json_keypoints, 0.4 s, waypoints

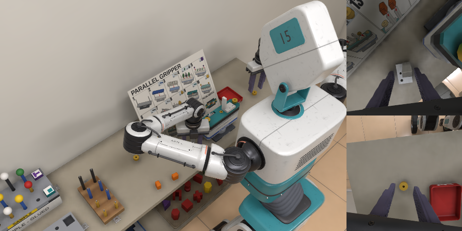R 437 -325 898, 0 1 -100, 18 98 0, 46. L 354 146 867, 0 0 -100, -53 -85 0, 51. Base. Camera -320 747 2070, 54 -40 -74, -60 -80 0
{"right": {"points": [437.7, -326.0, 1018.2, 431.4, -358.0, 898.1, 443.1, -292.7, 898.4]}, "left": {"points": [353.6, 146.6, 987.0, 335.2, 116.4, 867.0, 372.7, 176.4, 867.0]}, "base": [0.0, 0.0, 0.000]}

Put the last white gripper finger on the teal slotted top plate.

{"left": {"points": [353.5, 146.6, 983.6, 345.8, 133.3, 863.6, 362.1, 159.4, 863.6]}}
